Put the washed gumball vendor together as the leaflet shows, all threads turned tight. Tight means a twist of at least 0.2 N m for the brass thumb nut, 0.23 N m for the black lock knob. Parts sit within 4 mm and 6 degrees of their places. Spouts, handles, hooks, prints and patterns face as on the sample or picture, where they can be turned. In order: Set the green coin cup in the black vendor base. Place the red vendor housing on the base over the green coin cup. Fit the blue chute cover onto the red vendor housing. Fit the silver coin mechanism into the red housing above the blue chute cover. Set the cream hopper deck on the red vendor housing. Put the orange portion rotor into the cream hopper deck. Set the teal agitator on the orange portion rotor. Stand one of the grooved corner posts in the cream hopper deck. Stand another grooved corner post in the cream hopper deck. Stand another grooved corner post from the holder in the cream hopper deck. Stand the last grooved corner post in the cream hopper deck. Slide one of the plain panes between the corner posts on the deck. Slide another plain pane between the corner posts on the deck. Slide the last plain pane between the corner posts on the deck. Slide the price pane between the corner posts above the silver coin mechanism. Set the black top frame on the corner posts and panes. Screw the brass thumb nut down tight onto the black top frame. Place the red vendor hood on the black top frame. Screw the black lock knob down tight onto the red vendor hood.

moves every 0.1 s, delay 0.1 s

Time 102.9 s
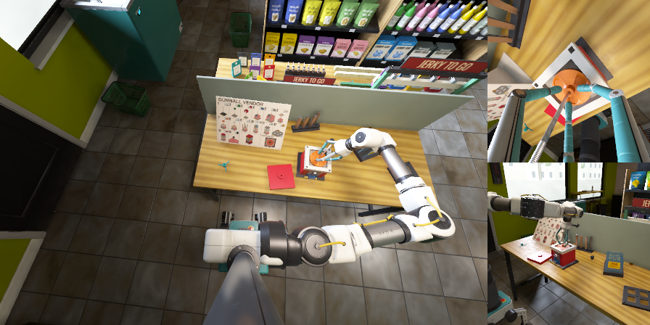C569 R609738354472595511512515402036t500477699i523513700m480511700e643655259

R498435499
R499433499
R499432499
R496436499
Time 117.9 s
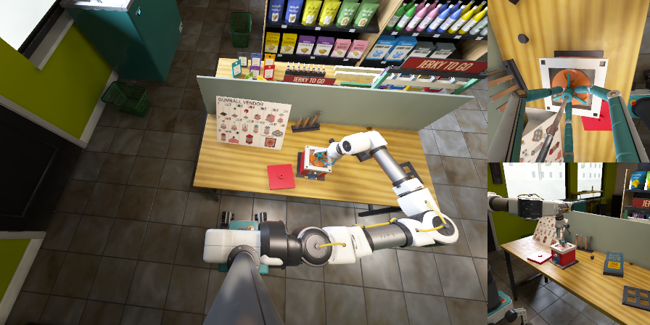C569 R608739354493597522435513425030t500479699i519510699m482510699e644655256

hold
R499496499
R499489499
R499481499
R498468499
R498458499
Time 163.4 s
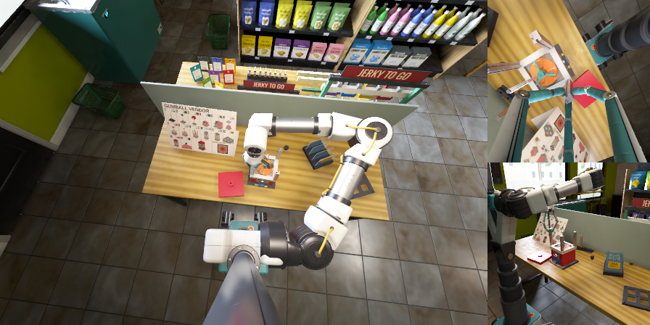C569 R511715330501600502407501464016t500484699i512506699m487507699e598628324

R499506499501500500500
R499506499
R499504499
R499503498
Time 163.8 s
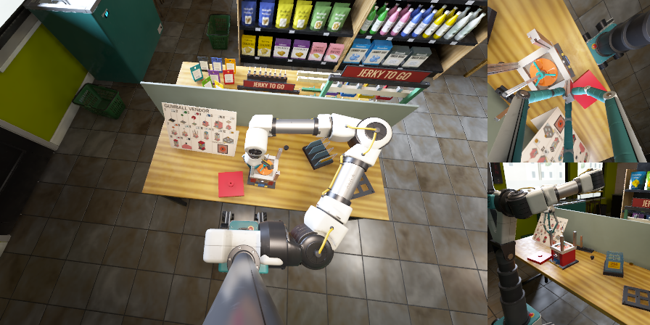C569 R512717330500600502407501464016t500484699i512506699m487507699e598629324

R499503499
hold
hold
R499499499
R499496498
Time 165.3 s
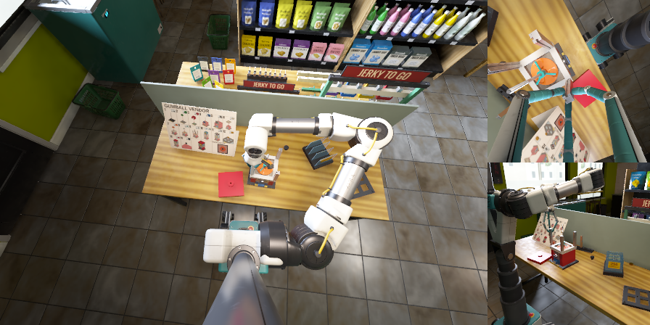C569 R511715330500600503407501464016t500484699i512506699m487506699e598628324

R498506499
R499506499
R499504499
hold
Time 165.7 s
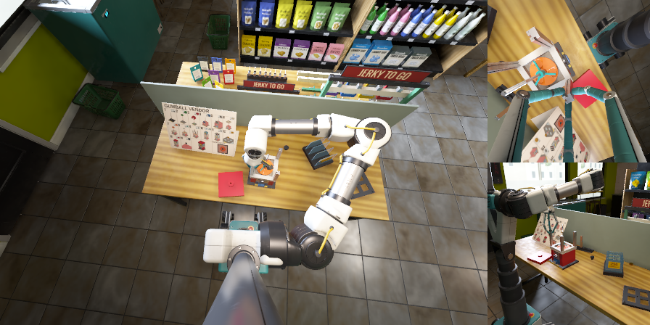C569 R511717330500600503407501464016t500484699i512506699m487506699e598629324

hold
hold
R499499498501499500500
R499500498
R499502498501500500500
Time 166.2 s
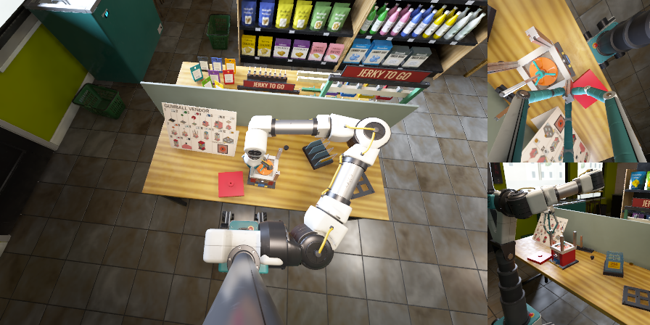C569 R511718330500600503407501464016t500484699i512506699m487506699e598629324

R499504499
R499505499
R499505499
R499504499
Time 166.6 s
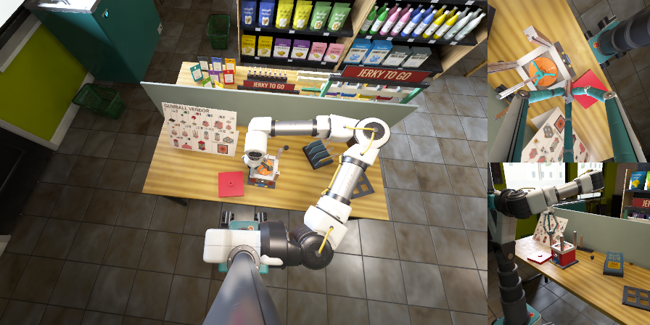C569 R511719330500600504407501464016t500484699i512506699m487506699e598630324

hold
hold
hold
Rt500506498i497497499m507493497
Rt500502499i499499499m502498499
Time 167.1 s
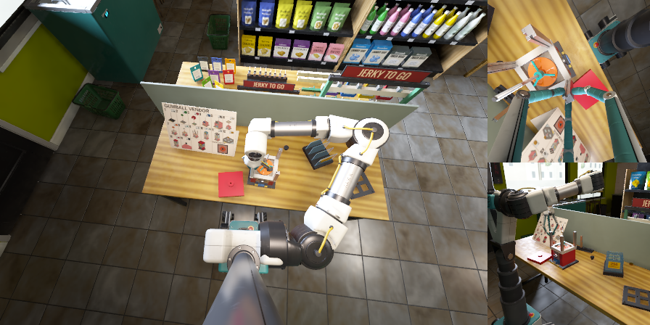C569 R511721330500600504407501464016t500484699i512506699m487506699e598630325

Rt500499500i501500500m499500500
Rt500499500i501501500m499501500
Rt500498500i502501500m498501500
Rt500498500i502502500m498501500
Rt500495500i506503500m495502500
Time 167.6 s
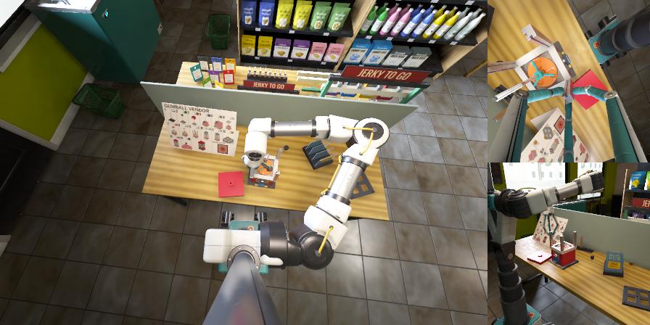C569 R511721330500600504407501464021t500482699i514507699m485508699e598630325

Rt500497500i505503500m496503500
hold
hold
hold
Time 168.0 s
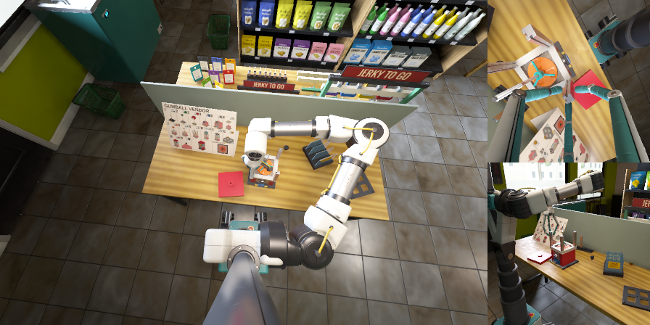C569 R511721330500600504407501464031t500478699i519510699m481511700e598630325

Ri500501500
R499497499
R499489499
R499479500e503489494
R500470504e505483491
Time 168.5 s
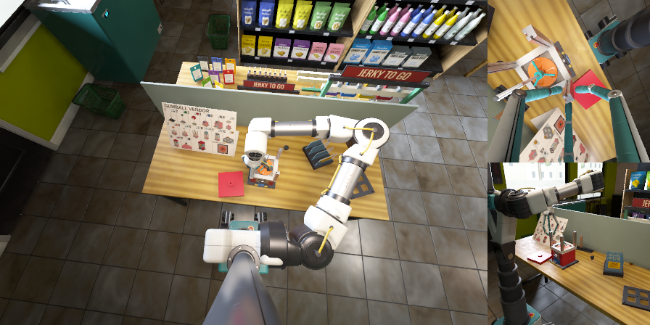C569 R511720330500600504407501464031t500478699i519511699m481511700e598630324

R501466511501501500500e506486491
R504473527501502500500e506493493
R506486542502504500500e506500496
R508500552502505500500
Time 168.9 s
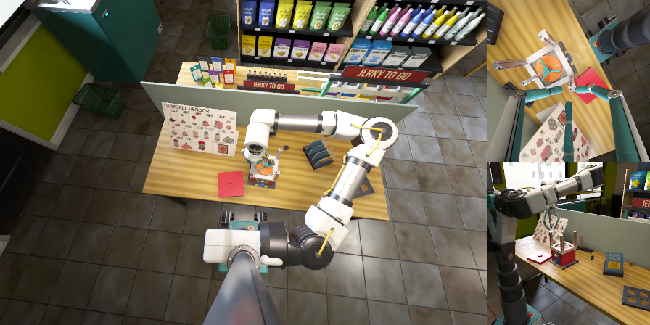C569 R512709335500600505406502465031t500478699i519511699m481511700e599625322

R508511556503505500500
R508517556503505499500
R508520556504505499500
R508520556504505500500
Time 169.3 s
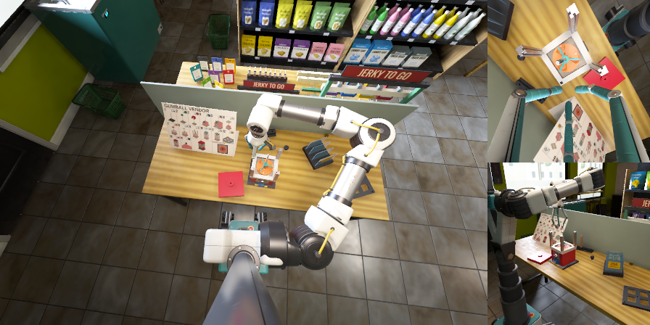C569 R515711354500600507404502471031t500478699i519511699m481511700e599628323

R509521556504505500500
R509521556504505500500e491515509
R508521555503505500500e488514510
R508520555504505500500e487514510
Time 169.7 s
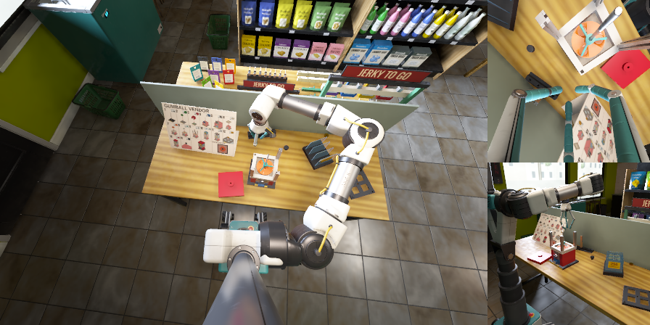C569 R519718372501599510403503476031t500478699i519511699m481511700e596634327

R508520555504505500500
R509520556504506500500
R508520555504505500500
R507520551503505500500
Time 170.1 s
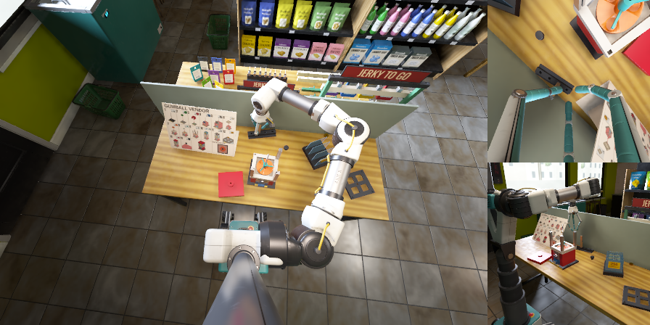C569 R523727396502599513401504484031t500478699i519511699m481511700e589639331

R506519544503504500500
R504517532503503500500
R503515520
R502509509502501500500
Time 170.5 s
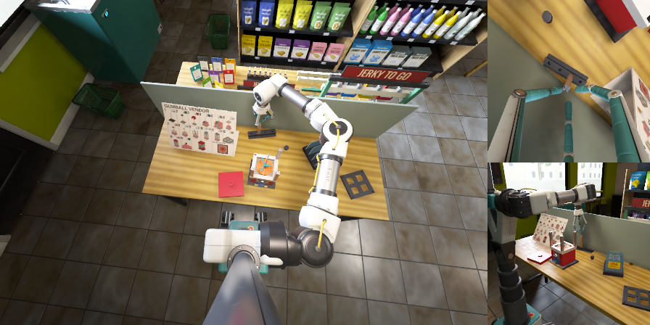C569 R526735412502599516401504489031t500478699i519511699m481511700e582646335

R500505502
R499500500
hold
hold
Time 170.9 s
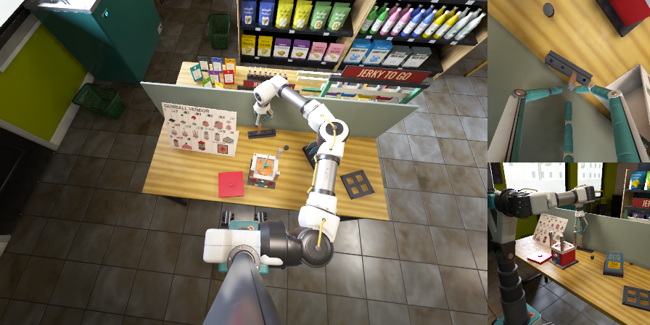C569 R526738415502598517401504490031t500478699i519511699m481511700e581648335

R499506499
R499515499
R499527499
R499533499
R499534498
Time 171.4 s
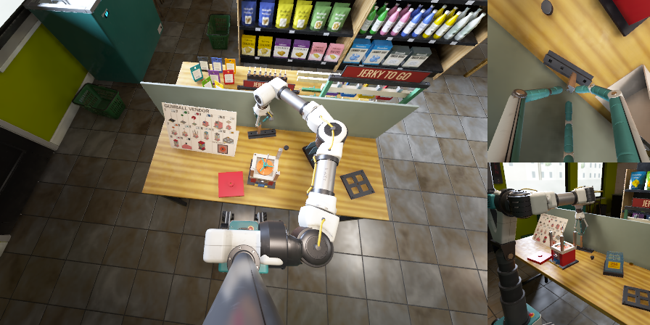C569 R526743415503598517401504490031t500478699i519511699m481511700e580651336

R499531498
R499524499
R499518499
R499510499
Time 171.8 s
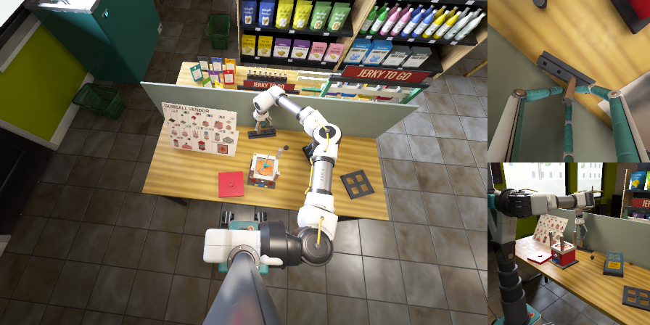C569 R526755415503599517401504490031t500478699i519511699m481511700e579657336

R499505499
hold
hold
hold
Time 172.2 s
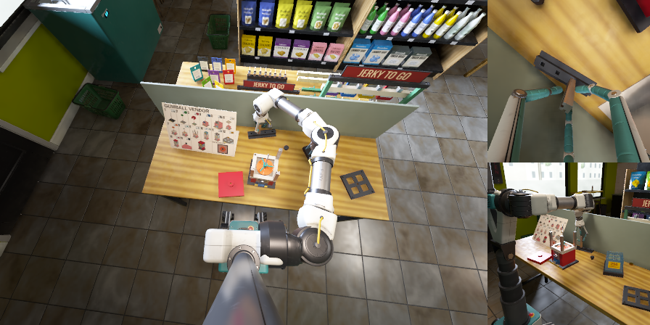C569 R526758415502598517401504490031t500478699i519511699m481511700e578659336

Rt500502500i498499500m503499500
Rt500504500i496498500m505498500
Ri496498500
Rt500504500i496498500m504497500
Rt500504500i496497500m504497500
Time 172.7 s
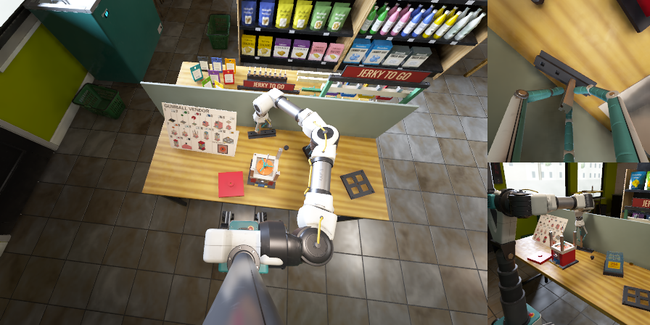C569 R526758415502598517401504490024t500482699i516510699m485509700e578659336

Rt500504500m504497500
Rt500504501i501500500m501500500
Rt500502499i495498498m505497498
Rt500506498i489494496m511494496
